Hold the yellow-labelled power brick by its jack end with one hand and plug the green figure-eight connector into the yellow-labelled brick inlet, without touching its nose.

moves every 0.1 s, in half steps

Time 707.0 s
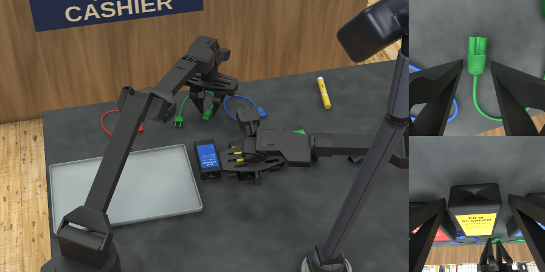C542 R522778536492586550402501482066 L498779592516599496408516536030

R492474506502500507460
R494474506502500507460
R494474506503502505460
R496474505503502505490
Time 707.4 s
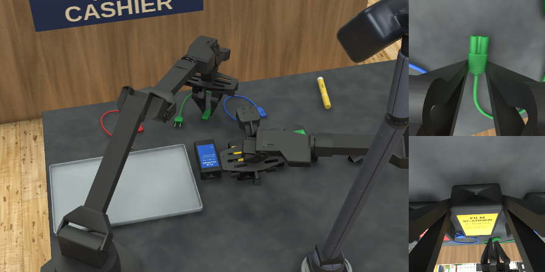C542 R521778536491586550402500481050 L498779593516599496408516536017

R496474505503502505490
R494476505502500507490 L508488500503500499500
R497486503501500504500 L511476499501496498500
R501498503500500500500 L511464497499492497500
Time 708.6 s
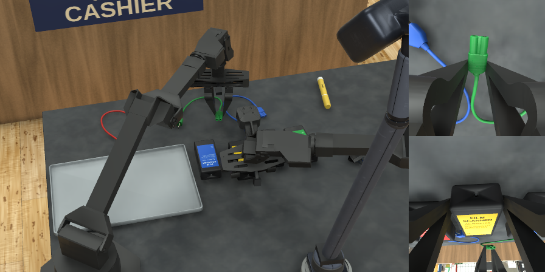C542 R521778536491586551402500482050 L506771581517596478402519506017

L553454451484472497500
L551460449484474497500
L545466451487476496500
L536464457489478496500
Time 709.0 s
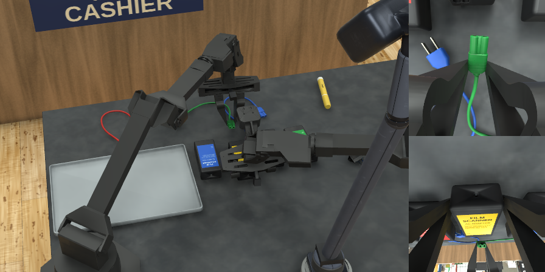C542 R521778536491586551402500482050 L512771573520593469402517488017

L527460467493484496500
L517458478497488495500
L512456489
hold
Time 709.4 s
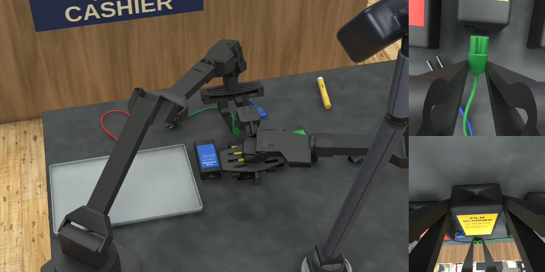C542 R521778536491586551402500482050 L515772568523591464403516480017

hold
L510456503
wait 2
L510460503513498498500
L511466504521496500500
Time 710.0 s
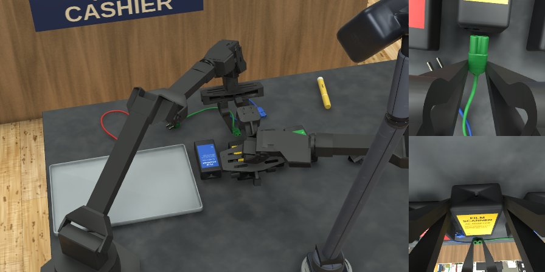C542 R521778536491586551402500482050 L515772568523591464404516479017

L515472500534494504500
L517478499544492507500
L520478498548492509500
L520480498546492508500
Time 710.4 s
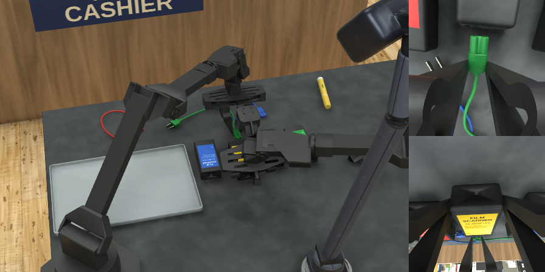C542 R521778536491586551402500482050 L516774568519596480404514477017

L517478499538494506500
L512474502529496503500
hold
hold
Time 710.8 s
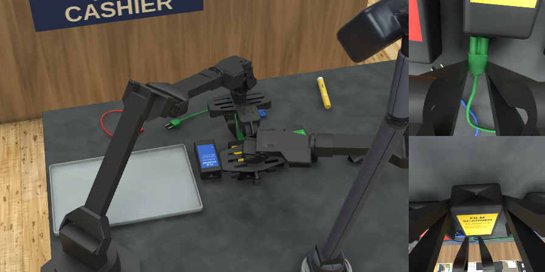C542 R521778536491586551402500482050 L517777567515599493404513477017

hold
hold
L507456504509500497500
L508456502
L509456499
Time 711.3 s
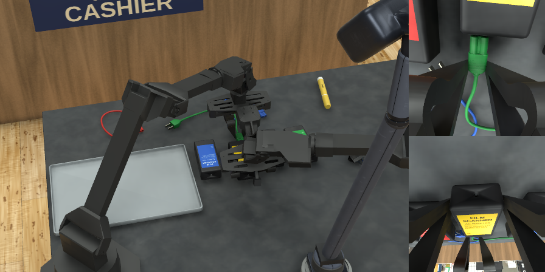C542 R521778536491586551402500482050 L516777567514599494404512476017

L514458496
L517460493
L518460491506502495500
L517462493
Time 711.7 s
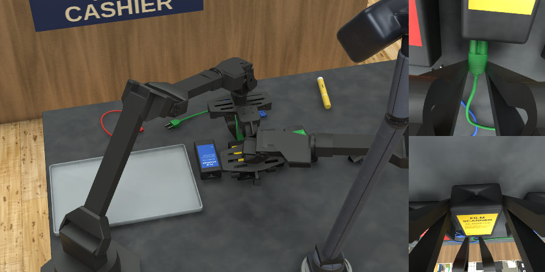C542 R521778536491586551402500482050 L517776566514599495404512476017

hold
hold
R521546494493502489500 L519462485
R530570491491502482500 L522462476
R540594487490502478500 L530466465504504495500
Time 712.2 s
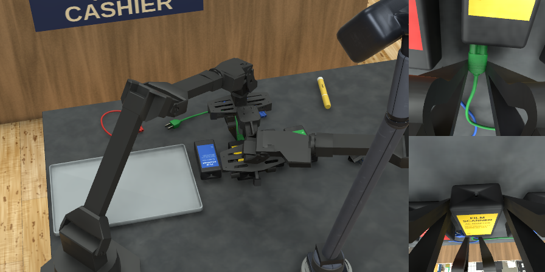C542 R521778537491586551402500481050 L517776565514599495404512475017

R547614485487504473500 L536468457501508496500
R552616500487506473500 L547472443497512497500
R555612517489510476500 L557474432494516498500
R560606537491512476500 L568476416492518498500
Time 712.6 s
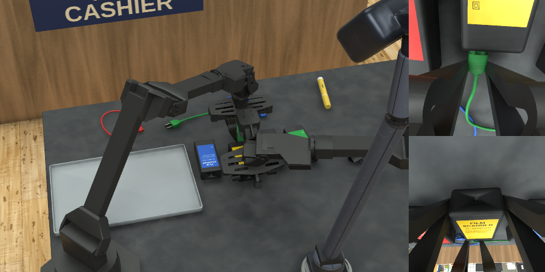C542 R522779535492586550402502481049 L517776562513599494404511476017

R562600557492516479500 L578480405490522499500
R566594571 L582482398488522498500
R567590582494518479500 L585484395489524496500
R568590584 L586484399489522496500
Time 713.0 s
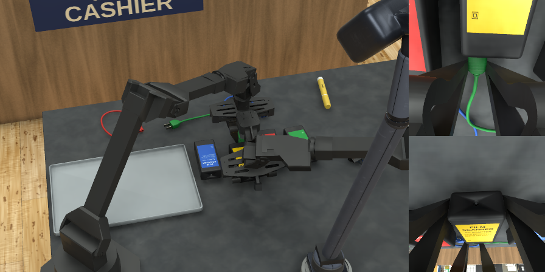C542 R522780535492586550402502481050 L518776560512599492403510478017

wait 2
R558566568496516486500 L566482422493516496500
R547548552497514491500 L548478441497512497500
R538540533496510492500 L528472471501506496500
R529536515494508492500 L511464499508502496500
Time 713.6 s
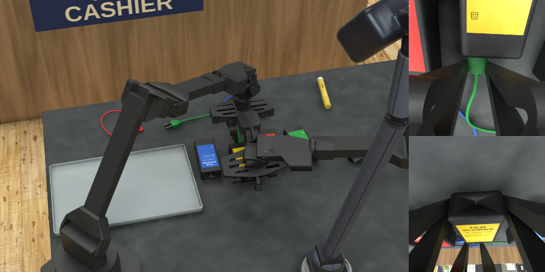C542 R522780535491586550402501481050 L518776560512599493403510477017

R522528509496506492500 L498462518510498495500
R516522503495506494500 L491460529512496495500
R516520501 L489458530
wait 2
R505496506498504499500 L498468520509498497500
R495474509501504504500 L507476511507502498500
R493470510 L510478507505502497500
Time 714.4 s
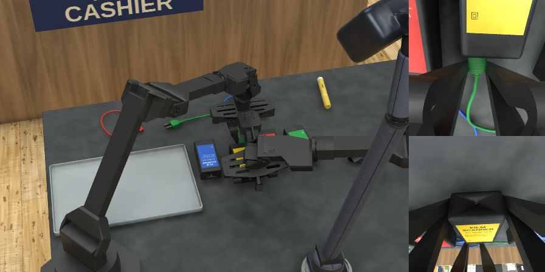C542 R522780534492586550402501481050 L518776560512599493403510477017

R493470510502502507510 L508478507505502497512
hold
L508480509
hold
R495464509 L508476509
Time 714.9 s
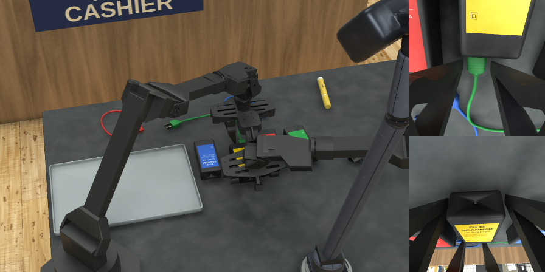C542 R522780534492586550402501481059 L518776560511599493403510477029

R493434510503502509500 L504452514508500496500
R491398508503502511500 L500420519511498493500
R498366499 L495386524
R505338491503500511500 L485354527
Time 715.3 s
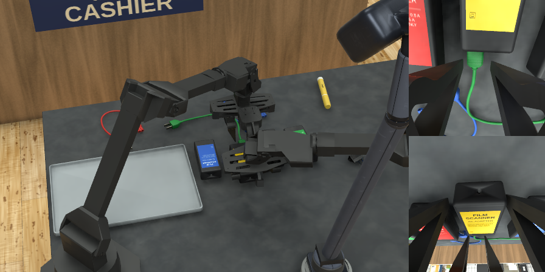C542 R523775534493586550402502482060 L518771560511599493403509478029

R514338481 L477348526511498493500
R525354474502498513500 L472360523
R526384470 L476384518
R520410475 L483408516
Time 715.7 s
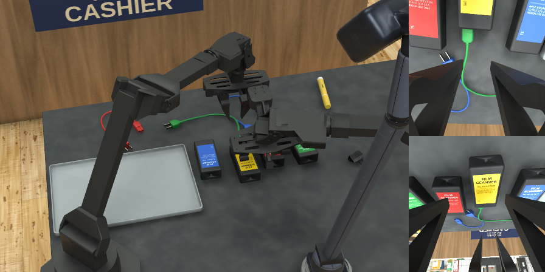C542 R527761532491586550402501482060 L514758562512599493403510477029

R511432485 L490428513
hold
hold
hold
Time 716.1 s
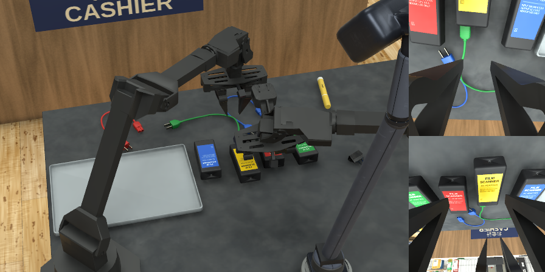C542 R529758530491586550402501481060 L513755562512599493403510477029

hold
hold
hold
hold
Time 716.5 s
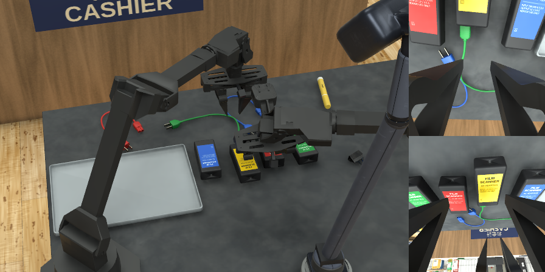C542 R529758530491586550402501481060 L512754562512599493403510477029

hold
hold
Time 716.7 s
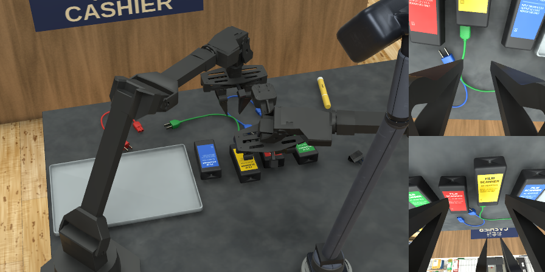C542 R529758530491586550402501481060 L513754562512599493403510477029

hold
R494450498
done
